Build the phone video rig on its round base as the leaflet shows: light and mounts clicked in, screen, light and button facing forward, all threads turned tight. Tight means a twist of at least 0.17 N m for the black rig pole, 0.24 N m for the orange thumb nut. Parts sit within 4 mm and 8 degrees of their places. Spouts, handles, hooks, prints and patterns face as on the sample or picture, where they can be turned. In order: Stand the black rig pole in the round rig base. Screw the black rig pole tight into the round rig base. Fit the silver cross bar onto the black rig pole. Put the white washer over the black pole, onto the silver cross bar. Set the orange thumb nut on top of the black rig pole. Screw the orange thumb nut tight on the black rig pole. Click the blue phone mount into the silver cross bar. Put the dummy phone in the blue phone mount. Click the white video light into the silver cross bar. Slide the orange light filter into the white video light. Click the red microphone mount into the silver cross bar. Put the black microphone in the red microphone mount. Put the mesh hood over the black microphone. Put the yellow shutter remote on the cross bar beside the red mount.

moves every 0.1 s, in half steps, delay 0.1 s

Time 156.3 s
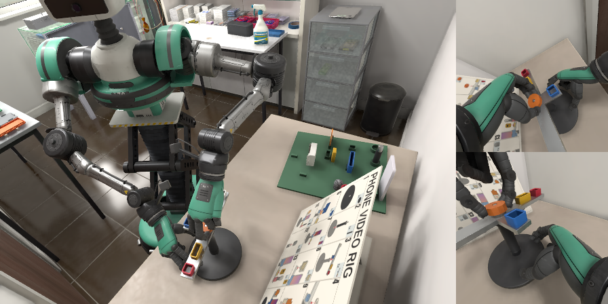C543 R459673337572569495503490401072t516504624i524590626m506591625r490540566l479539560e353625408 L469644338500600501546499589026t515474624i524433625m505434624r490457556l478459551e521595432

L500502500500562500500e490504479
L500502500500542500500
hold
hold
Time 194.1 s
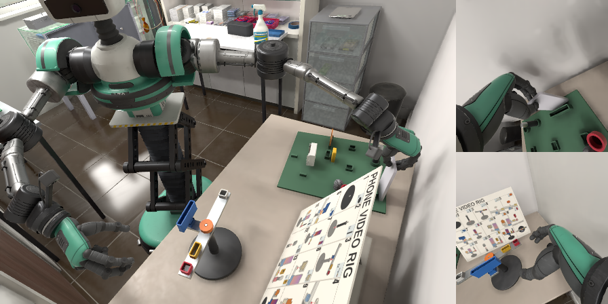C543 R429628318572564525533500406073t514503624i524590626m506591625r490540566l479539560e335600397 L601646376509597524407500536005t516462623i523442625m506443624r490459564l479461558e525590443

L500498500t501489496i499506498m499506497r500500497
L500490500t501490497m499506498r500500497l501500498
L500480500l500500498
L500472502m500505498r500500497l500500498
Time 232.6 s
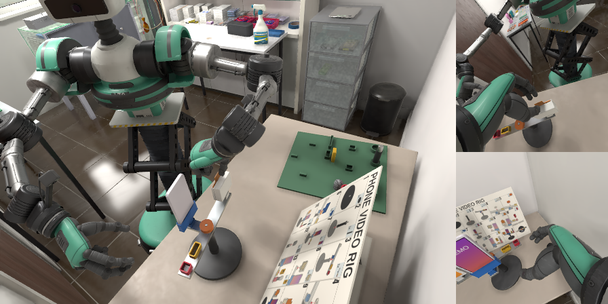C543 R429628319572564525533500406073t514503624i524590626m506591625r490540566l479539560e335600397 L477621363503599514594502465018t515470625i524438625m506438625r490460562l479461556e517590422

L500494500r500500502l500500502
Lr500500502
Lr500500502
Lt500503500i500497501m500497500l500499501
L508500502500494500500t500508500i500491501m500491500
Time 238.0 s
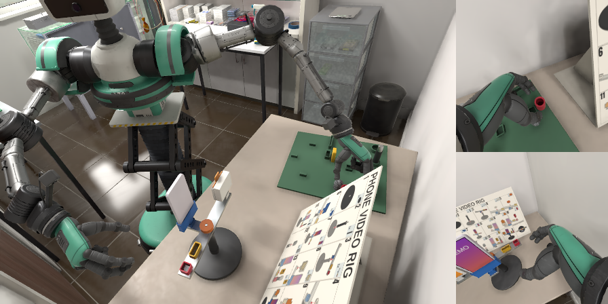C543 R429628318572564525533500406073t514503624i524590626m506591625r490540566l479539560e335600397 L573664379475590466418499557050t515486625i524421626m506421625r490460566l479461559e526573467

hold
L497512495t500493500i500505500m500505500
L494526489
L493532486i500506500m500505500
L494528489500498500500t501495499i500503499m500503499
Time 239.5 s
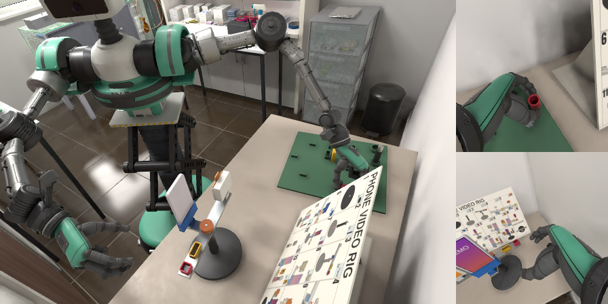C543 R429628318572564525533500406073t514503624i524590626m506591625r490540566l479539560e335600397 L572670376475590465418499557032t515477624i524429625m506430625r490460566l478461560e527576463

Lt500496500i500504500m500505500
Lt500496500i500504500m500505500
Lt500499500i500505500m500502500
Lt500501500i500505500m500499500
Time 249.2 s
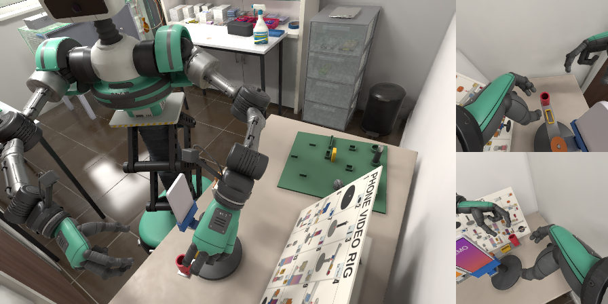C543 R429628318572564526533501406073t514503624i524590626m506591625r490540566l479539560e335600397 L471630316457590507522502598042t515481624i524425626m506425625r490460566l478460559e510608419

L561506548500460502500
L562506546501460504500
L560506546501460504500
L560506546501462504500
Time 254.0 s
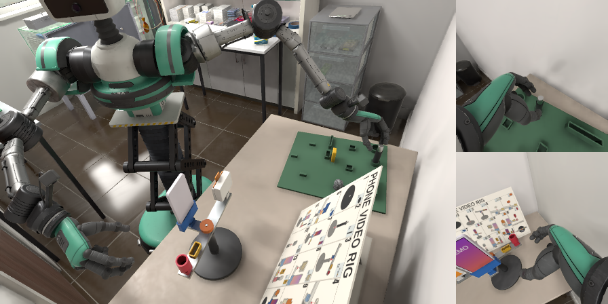C543 R429628319572564525533500406073t514503624i524590626m506591625r490540566l479539560e335600397 L607663412522582447408499460037t515479624i524427626m507428625r490460566l479461560e525571471

L508528483t500495500i500505500m500504500
L504516489t501495499i500503499m500503499
Lt502483496i499509498m500509497r500500497l500499498
Lt500497499i500502499m500502499r500500499l500499500
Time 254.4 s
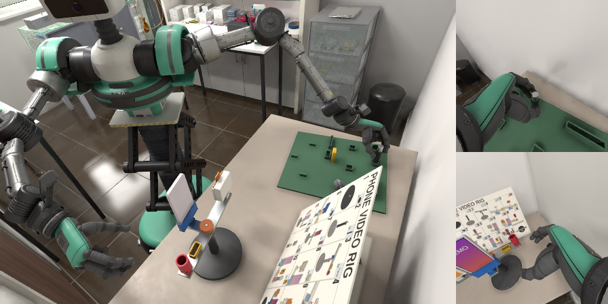C543 R429628318572564525533501406073t514503624i524590626m506591625r490540566l479539560e335600397 L608667409522582447408499460022t516470623i523434625m506434624r490460566l479461559e526574468

Lt500491498i499505499m500505499r500500498l500500499
Lt499508502i500496501m500496502r500500502l500500501
hold
Lt500509502i501496501m500496501l500500501
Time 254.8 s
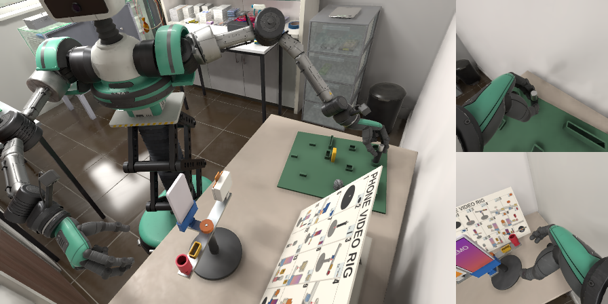C543 R429628318572564525533500406073t514503624i524590626m506591625r490540566l479539560e335600397 L608666409522582447408499460024t515472624i523433625m506434625r490460566l479461559e526574468

Lt500503500
hold
Lt500499500
hold
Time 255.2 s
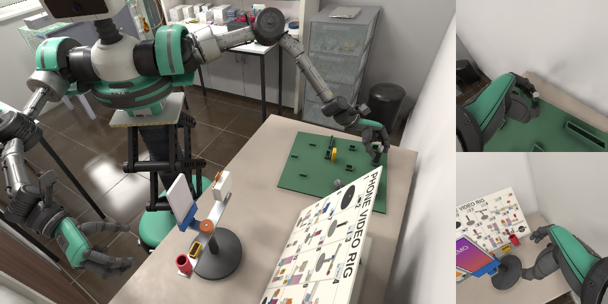C543 R429628319572564525533500406073t514503624i524590626m506591625r490540566l479539560e335600397 L608666409522582447408499460028t515475624i524432625m506432625r490460566l478461560e526574468

hold
hold
hold
hold
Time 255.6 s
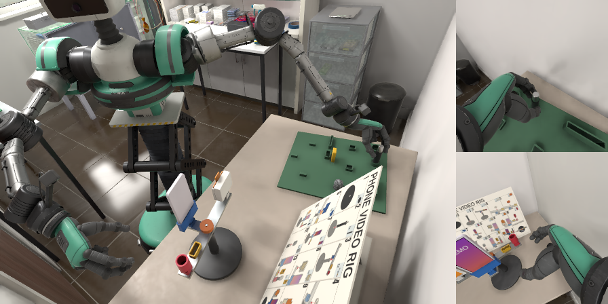C543 R429628319572564525533500406073t514503624i524590626m506591625r490540566l479539560e335600397 L608666409522582447408499460028t515474625i524432625m506432625r490460566l478461560e526574468

hold
hold
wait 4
Lt500495500i500505500m500505500
hold
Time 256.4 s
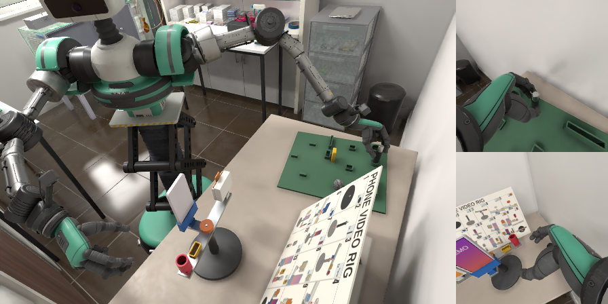C543 R429628319572564525533500406073t514503624i524590626m506591625r490540566l479539560e335600397 L608666409522582447408499460027t515474625i524432625m506432625r490460566l478461560e526574468

Lt500495500i500506500m500505500
Lt500495500i500506500m500505500
Lt500495500i500506500m500505500
Lt500500499i500501500m500505500
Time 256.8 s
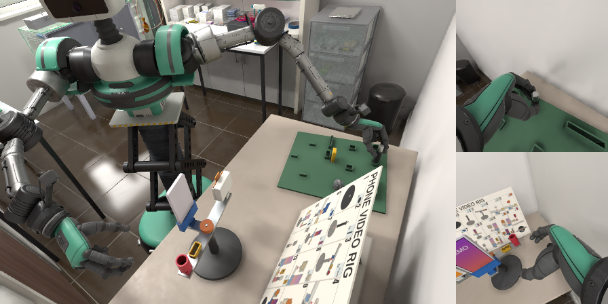C543 R429628319572564525533500406073t514503624i524590626m506591625r490540566l479539560e335600397 L608666409522582447408499460015t515469625i524438626m506439625r490460566l478461560e526574468

L500500500502500500500t500496499i499503499m500501499
Lt501490497i499505498m500503498r500500498l501500499
Lt501484495i498507497m499504497r500500497l501500497
Lt501483495i498508497m499506497
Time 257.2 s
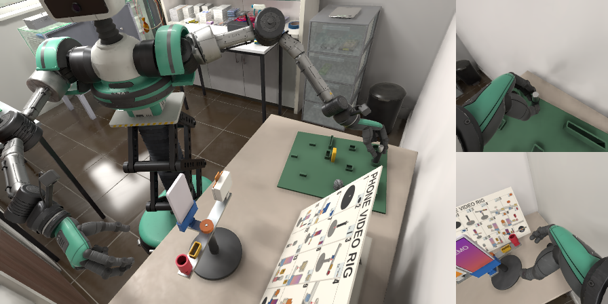C543 R429628318572564525533500406073t514503624i524590626m506591625r490540566l479539560e335600397 L608667409522583448408499460014t515468624i524440626m507440625r490460565l479461559e526574468

L500492500r500500497l501500497
L500480500t502485496r500500497
L500468500r500500497l500500498
L498464502r500500497l500500498
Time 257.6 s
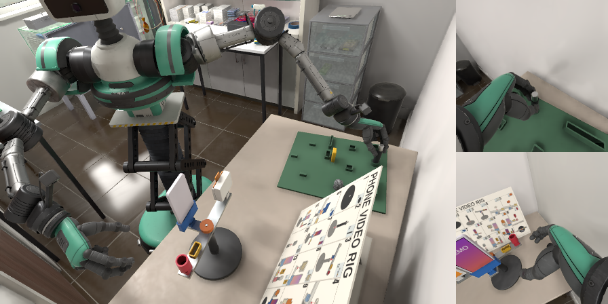C543 R429628318572564525533501406073t514503624i524590626m506591625r490540566l479539560e335600397 L608664409522583448408500460013t514467624i523439625m506440625r490460562l479461556e526572469

L493462496498502500500
L482466488498506500500r500499497l500499498
L464464476500514500500
L442460463500520500500
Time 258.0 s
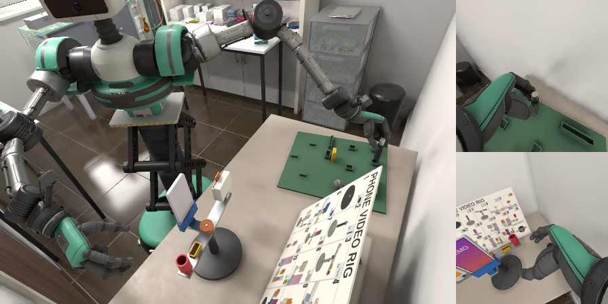C543 R429628319572564525533500406073t514503624i524590626m506591625r490540566l479539560e335600397 L606657408521582447407499463013t514467624i523439625m506440625r491460558l479460553e524567473

L425454451500522500500r499499498l500499498
L414452443500524500500
L410454442500526500500
L411458440500528500500r500498499
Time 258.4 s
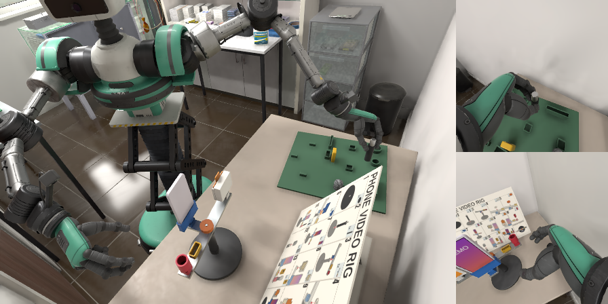C543 R429628319572564526533500406073t514503624i524590626m506591625r490540566l479539560e335600397 L590648398512582445403500478013t514467624i523439625m506440625r490459556l478459551e521561478

L411460440500528500500
L411460440498526502500
L409460439498526502500
L409462439500526500500
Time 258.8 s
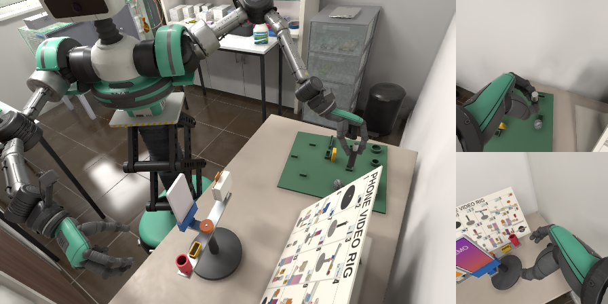C543 R429628318572564526533501406073t514503624i524590626m506591625r490540566l479539560e335600397 L571640386502582443400500496013t514467624i523439625m506440625r490457556l478459551e519557480

L407464439500526500500
L409466437500526500500
L409468437500528502500
L407468437500528502500e502492480
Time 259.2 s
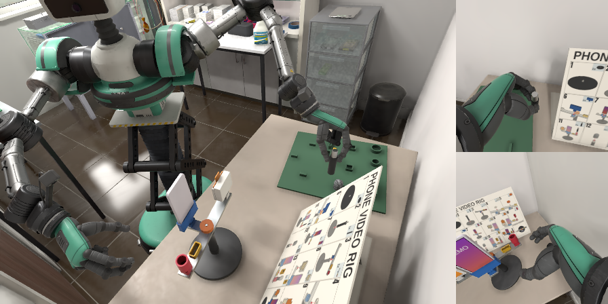C543 R429628319572564525533500406073t514503624i524590626m506591625r490540566l479539560e335600397 L552633373492582444401500514013t514467624i523439625m506440625r490457556l478459551e519555478

L407468439498526500500e503496476
L407470439498526500500e508504473
L405474437500526502500
L406474435500526502500
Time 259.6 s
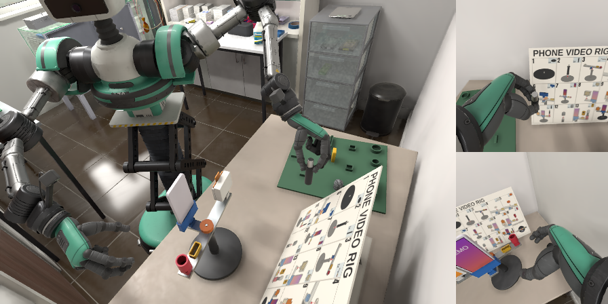C543 R429628318572564525533500406073t514503624i524590626m506591625r490540566l479539560e335600397 L532627361482582446405500533013t514467624i523439625m506440625r490457556l478459551e520556473

L405476437500526500500
L407476437498526500500
L405478437498526500500
L406482435500526500500
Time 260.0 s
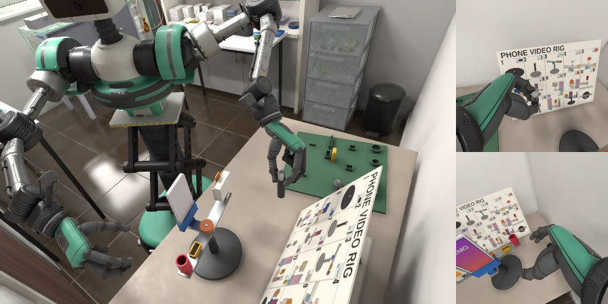C543 R429628318572564525533501406073t514503624i524590626m506591625r490540566l479539560e335600397 L513622348472582450413500549013t514467624i523439625m506440625r490457556l478459551e524563464

L404484434500526502500
L406486435500526502500
L406488435500526500500
L406492435500526500500
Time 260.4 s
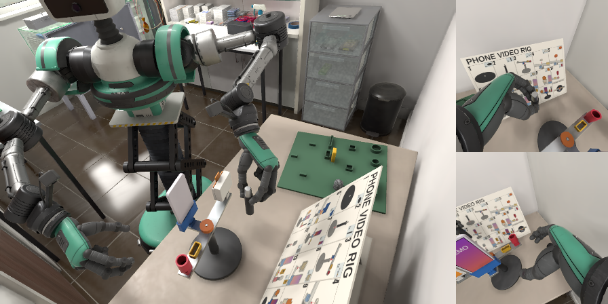C543 R429628318572564525533500406073t514503624i524590626m506591625r490540566l479539560e335600397 L493619335463582457423500564013t514467624i523439625m506440625r490457556l478459551e526582448

L404498434498526502500
L402502434498526502500
L403506436500524500500
L408510441500522500500
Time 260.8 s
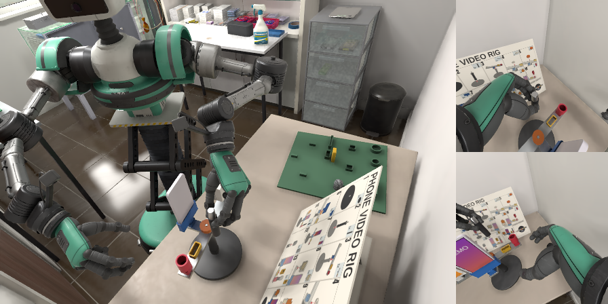C543 R429628318572564525533501406073t514503624i524590626m506591625r490540566l479539560e335600397 L473618322455582464437499577013t514467624i523439625m506440625r490457556l478459551e518604429

L426512453498520500500
L448512466498514500500
L473508482498508500500
L489504494
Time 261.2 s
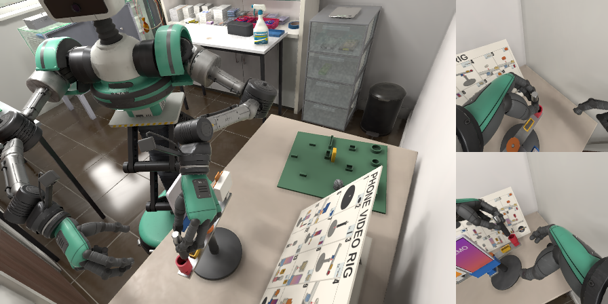C543 R429628318572564525533500406073t514503624i524590626m506591625r490540566l479539560e335600397 L460621314452582470447500585013t514467624i523439625m506440625r490457556l478459551e510610419

hold
hold
hold
hold
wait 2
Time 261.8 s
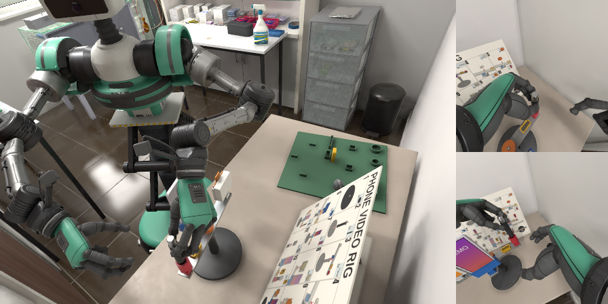C543 R429628318572564525533501406073t514503624i524590626m506591625r490540566l479539560e335600397 L459621313452582470447500585013t514467624i523439625m506440625r490457556l478459551e510610419

L500500500502500498500
L500504500505500497500
L500508500
L500512500
L500516500
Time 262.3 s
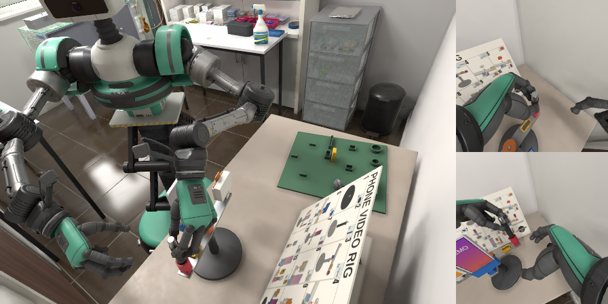C543 R429628318572564525533501406073t514503624i524590626m506591625r490540566l479539560e335600397 L459622313453583471447499585013t514467624i523439625m506440625r490457556l478459551e509610419

L500514502
L500510502
hold
hold
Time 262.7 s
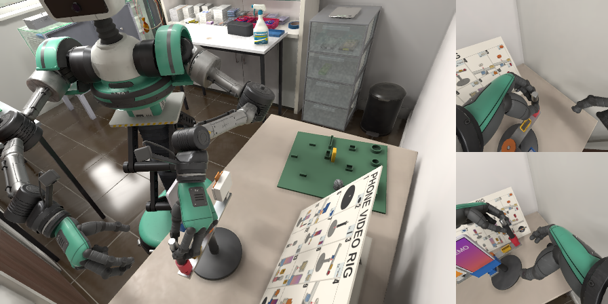C543 R429628319572564525533500406073t514503624i524590626m506591625r490540566l479539560e335600397 L459624313453583471447500585013t515467624i524439625m506440625r490457556l478459551e509611419

L500510500t503478492i498512496m500510496r500500501
L500514500t503473489i498515495m500512495
L500518500t503472488
L500520500m499513494r500500499e503498503
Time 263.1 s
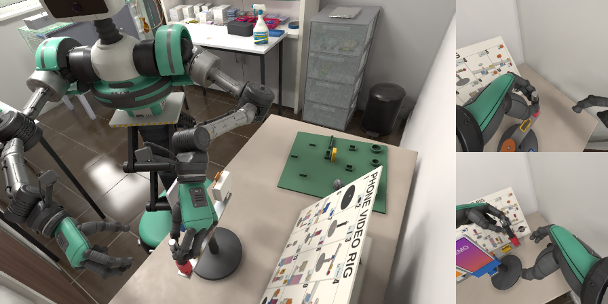C543 R429628319572564525533500406073t514503624i524590626m506591625r490540566l479539560e335600397 L459625313453583471447500585012t515466624i524440626m507440625r490457556l478459551e509611420

L500520500
L500520500
L498520500
hold
